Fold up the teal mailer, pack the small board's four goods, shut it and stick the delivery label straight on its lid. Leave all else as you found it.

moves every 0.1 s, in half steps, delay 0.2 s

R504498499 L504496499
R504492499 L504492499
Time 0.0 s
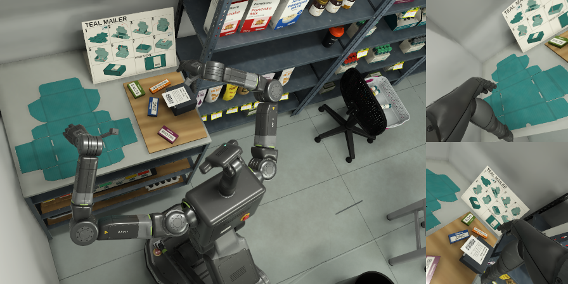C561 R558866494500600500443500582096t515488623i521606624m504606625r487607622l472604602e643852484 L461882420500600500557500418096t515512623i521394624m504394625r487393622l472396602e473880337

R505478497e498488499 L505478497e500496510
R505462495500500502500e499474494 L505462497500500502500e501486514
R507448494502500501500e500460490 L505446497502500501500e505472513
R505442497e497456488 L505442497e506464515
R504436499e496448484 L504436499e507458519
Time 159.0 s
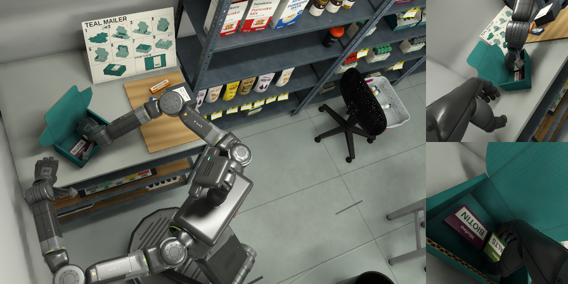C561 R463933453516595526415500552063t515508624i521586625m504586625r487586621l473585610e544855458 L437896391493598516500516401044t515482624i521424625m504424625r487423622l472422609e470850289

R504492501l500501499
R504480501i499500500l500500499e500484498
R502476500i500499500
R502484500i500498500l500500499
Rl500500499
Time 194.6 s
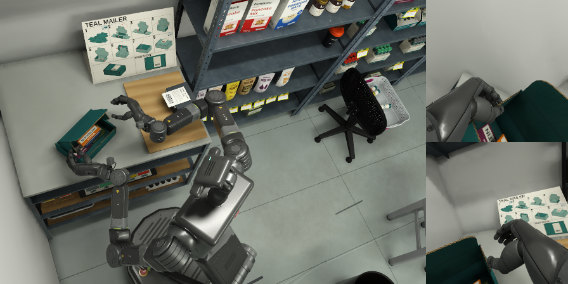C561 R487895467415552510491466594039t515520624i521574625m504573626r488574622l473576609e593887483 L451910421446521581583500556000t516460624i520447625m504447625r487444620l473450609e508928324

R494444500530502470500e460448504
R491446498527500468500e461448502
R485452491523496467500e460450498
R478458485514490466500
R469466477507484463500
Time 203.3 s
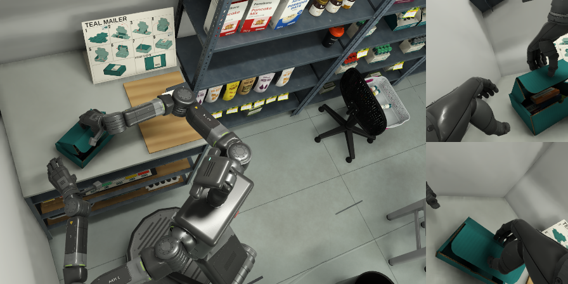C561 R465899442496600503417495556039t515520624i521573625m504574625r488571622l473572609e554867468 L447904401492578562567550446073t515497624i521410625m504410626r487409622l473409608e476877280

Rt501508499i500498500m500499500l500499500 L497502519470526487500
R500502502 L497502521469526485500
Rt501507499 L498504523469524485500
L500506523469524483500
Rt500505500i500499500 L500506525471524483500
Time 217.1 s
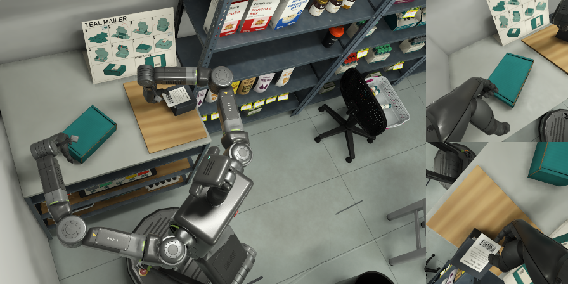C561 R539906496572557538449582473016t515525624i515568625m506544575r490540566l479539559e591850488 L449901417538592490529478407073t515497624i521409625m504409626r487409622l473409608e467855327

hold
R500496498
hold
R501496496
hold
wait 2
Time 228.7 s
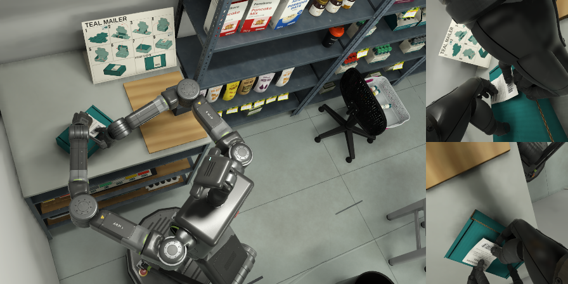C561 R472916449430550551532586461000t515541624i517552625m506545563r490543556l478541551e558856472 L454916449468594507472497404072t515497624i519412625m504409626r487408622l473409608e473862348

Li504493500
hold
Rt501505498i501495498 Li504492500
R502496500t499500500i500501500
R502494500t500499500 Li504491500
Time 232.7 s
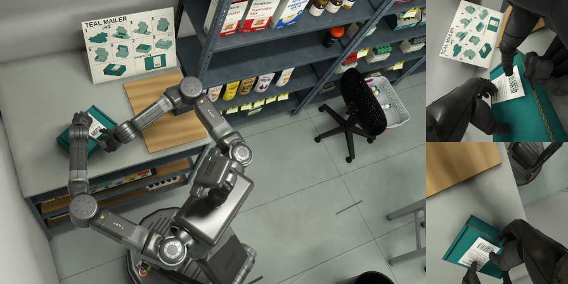C561 R478912444430550551532586460010t515529624i515565626m507543574r490540566l479539560e560853474 L454916449468595508472498404074t515497624i521408625m504409626r487409622l473409608e473862348

R551450514t500485500i500515500 Li503501501
R564450533
R569460553
R571466562 L499520496i503502501
R569466563e587482536
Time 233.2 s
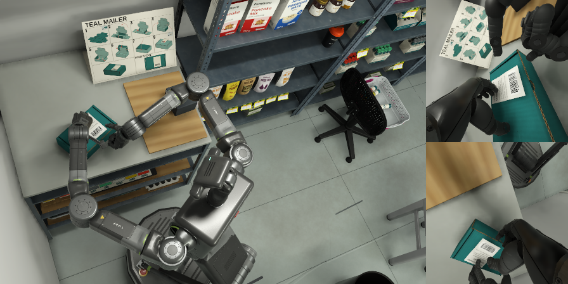C561 R485906446429550551532586461027t515518624i515577626m507543574r490540566l479539560e568849478 L454916449468595508472499404074t515497624i521408625m504409626r487409622l473409608e473862348

R567466562
R567466562 L499512494i502501500
R567466562 L499490494
R558470551 L499476494
R534482529 L499474496
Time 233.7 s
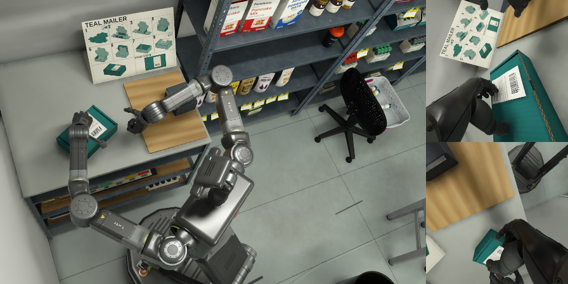C561 R502897461429550550532586460034t515513624i515581626m507543574r490540566l479539560e591845487 L454916450468595508472498404073t515497624i521409626m504409626r487408622l473409608e473862348

R512490507 Li499500500
R501496496 Li498499500
hold
hold
hold
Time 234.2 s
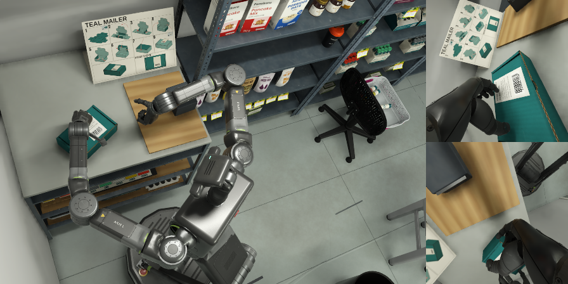C561 R512893470430550550532586460034t515513624i515581626m507543574r490540566l479539560e602845489 L453913449468594504472495404073t515497624i522410626m504409626r487408622l473409608e473859348

hold
R501500496
hold
hold
hold
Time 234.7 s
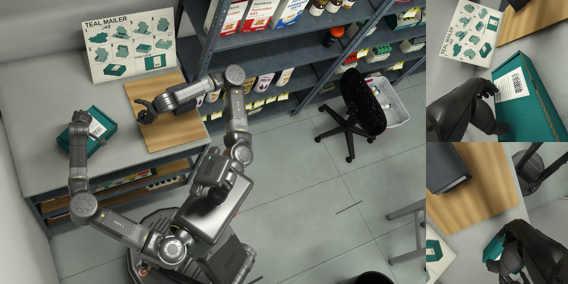C561 R512893470430550551532586460034t515513624i515581626m507543574r490540566l479539560e602845489 L453913449467594504472495404073t515497624i521409626m504409626r487409622l473409608e473859348

L510500506496492491500
L518500516491486482500
L522500521490482476500
L520502522490480476500
L519504518490478476500
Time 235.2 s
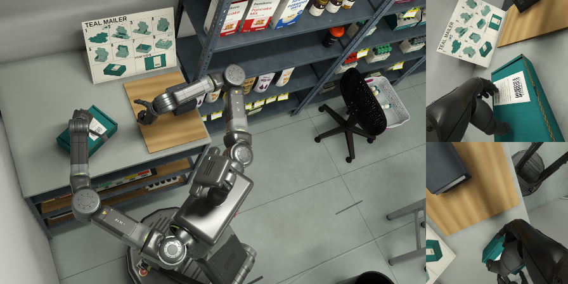C561 R512893469430550551533586460034t515513624i515581626m507543574r490540566l479539560e602846489 L455913450473596500477493403073t515497624i521409626m504409626r487409622l473409608e475859352

L518506516488478476500
L514510513489480480500
L513512509490482484500
L507508502493488489500
hold
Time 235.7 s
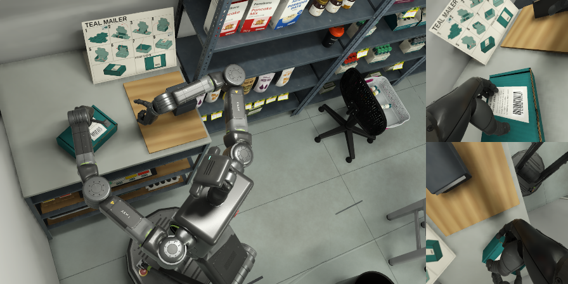C561 R512893469430550551533586460034t515513624i515581626m507543574r490540566l479539560e601845489 L460915455494599487492487401073t515497624i521409626m504409626r487408622l473409608e482861364

L503508497
Li500498499m501498500
L503508495498500500500
hold
Li501497500m501497501
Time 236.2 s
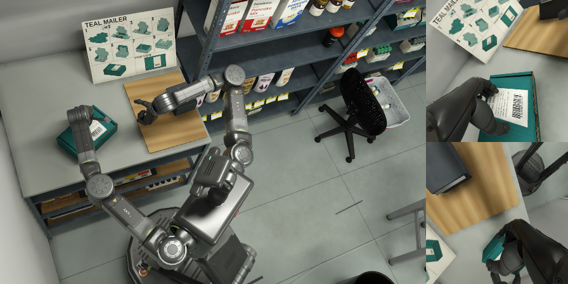C561 R512893469430550551533586460034t515513624i515581626m507543574r490540566l479539560e601846489 L461915456500599485497485401072t515497624i521411626m504411625r487409622l473409608e484861367

hold
L494506485i501497500m501497502
L479504466i500497500m501496502
L470504448
L467506436i500501500m499500501
L489506439i500502500m499503500
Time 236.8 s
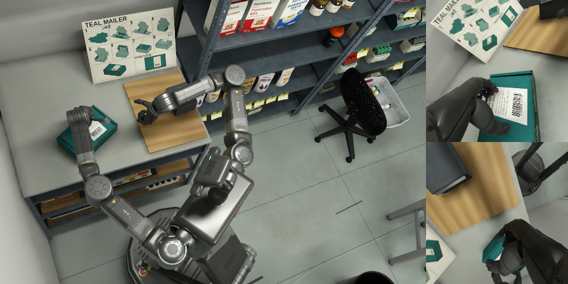C561 R512893470430550551532586460034t515513624i515581626m507543574r490540566l479539560e601846489 L460915454500599486497486401075t515497624i522408625m505407625r487408622l473409608e482861364

L519506446
L542504471m499505500
L550504504
L550502529m500503501
L550502535m500501501
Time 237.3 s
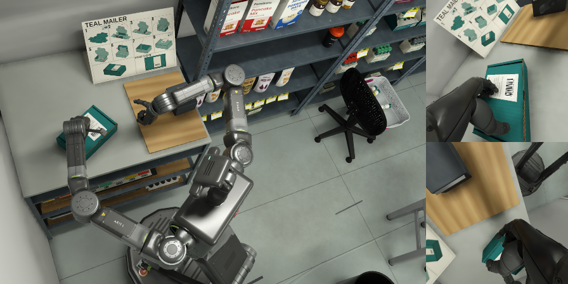C561 R512893469430550551533586460034t515513624i515581626m507543574r490540566l479539560e601846489 L460915443500599486498486401074t515497624i521409625m504407625r487409622l473409608e474861350

L550502518
L553504489m500497501
L540504461m501496500
L513504445m501496500
L487504441
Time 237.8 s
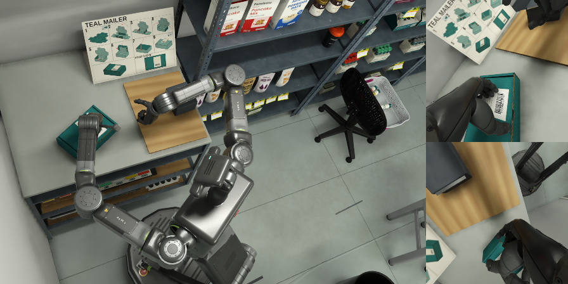C561 R512893470430550551532586460034t515513624i515581626m507543574r490540566l479539560e601846489 L472916448500599485498485401072t515497624i521409625m503412626r487408622l473409608e476861354

L471504441
R500498498 L471504452
L482504471
Lm500501501
Lm500502501
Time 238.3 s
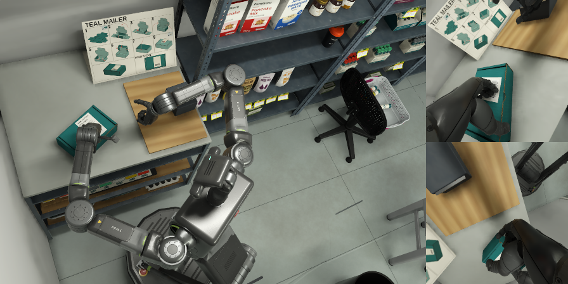C561 R512893469430550551532586460034t515513624i515581626m507543574r490540566l479539560e601846489 L470916436500599485497485401074t515497624i521409625m504408625r487409622l473409608e470861342

hold
L499492496500500500500
L496460491
L489430480
L472428453507500502500m500500499
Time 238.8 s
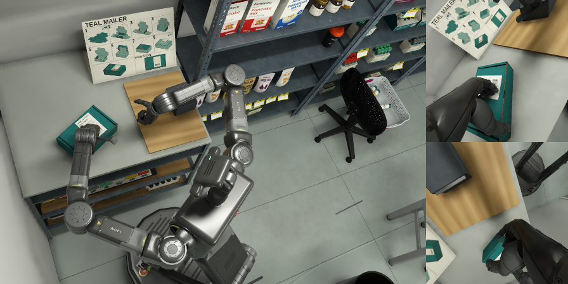C561 R512893470430550551532586460034t515513624i515581626m507543574r490540566l479539560e601846489 L469916435500599485497485401074t515497624i521409625m504408625r487408622l473409608e470861341

L455452427513500503500
L443472411517498504500e481500391
L440480408517498504500e487506392
L438480410517498504500e495508396
L439482412517498502500e502514401
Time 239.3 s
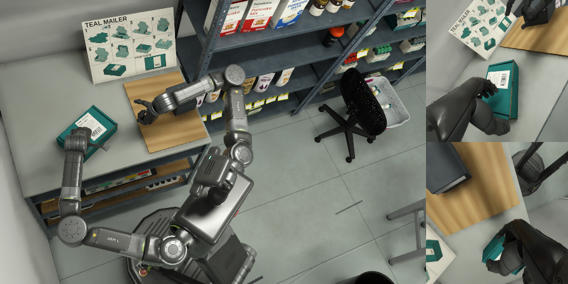C561 R512893469430550551532586460034t515513624i515581626m507543574r490540566l479539560e601845489 L461903423498600493498493400073t515497624i521409625m504409625r487408622l473409608e467857325

L441480412517498502500e509512403
L440482410517498504500e513514406
L440484410517500504500e517514413
L442482416517500504500
L464486445511498501500
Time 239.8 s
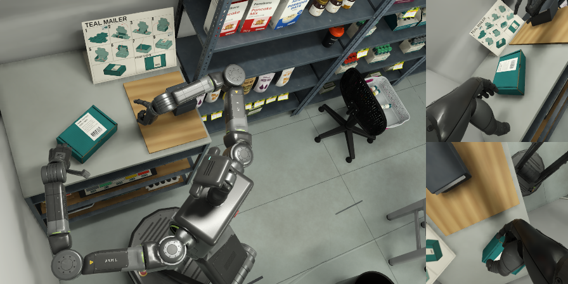C561 R512893469430550551532586460034t515513624i515581626m507543574r490540566l479539560e601845489 L445899402495600508500508400073t515497624i521409625m504409625r487408622l473409608e467860300

L486494479
L501498498500500500500
hold
hold
L502498500
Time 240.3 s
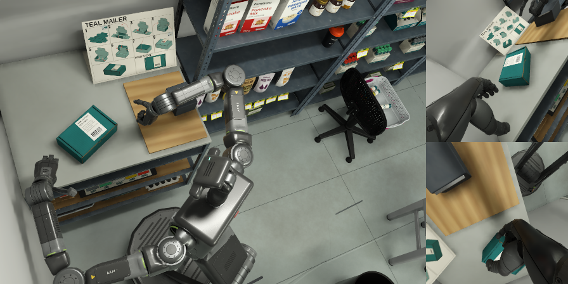C561 R511893469430550551533586460034t515513624i515581626m507543574r490540566l479539560e601846489 L437896391493598516500516401073t515497624i521409625m504409625r487408622l473409608e470862289

hold
hold
hold
hold
hold
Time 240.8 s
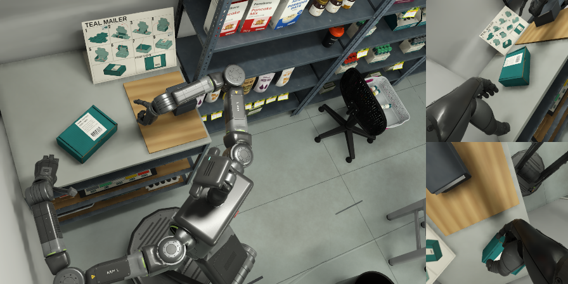C561 R512893469430550551533586460034t515513624i515581626m507543574r490540566l479539560e601846489 L437896391493598516500516401073t515497624i521409625m504409625r487409622l473409608e470862289

hold
hold
hold
hold
hold
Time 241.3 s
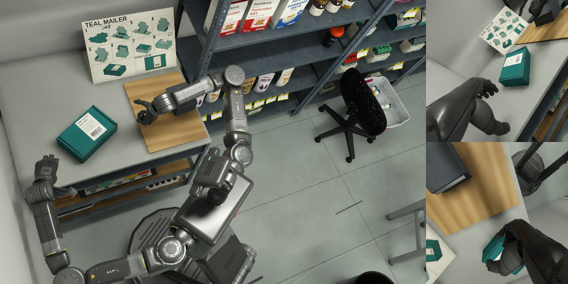C561 R512893469430550551533586460034t515513624i515581626m507543574r490540566l479539560e601846489 L437897391493598516500516401073t515497624i521409625m504409625r487408622l473409608e470862289

done
